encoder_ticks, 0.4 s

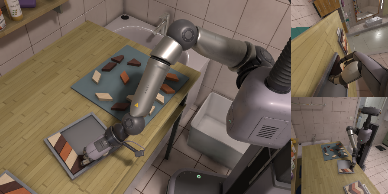R joints 116 -8 45 90 -137 -33 85, 537 172 829, 39 -9 -92, 62 76 19, 27, tips 12 12 105, 13 65 105, 6 38 53, -9 36 47. Torso joints 687. Base. Camera 350 564 1618, 6 -66 -75, -98 -18 8
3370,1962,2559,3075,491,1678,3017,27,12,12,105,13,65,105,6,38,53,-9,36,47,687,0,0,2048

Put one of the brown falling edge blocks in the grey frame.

3395,1964,2562,3084,518,1683,3006,34,12,7,105,13,70,105,6,37,53,-9,36,48,687,0,0,2048
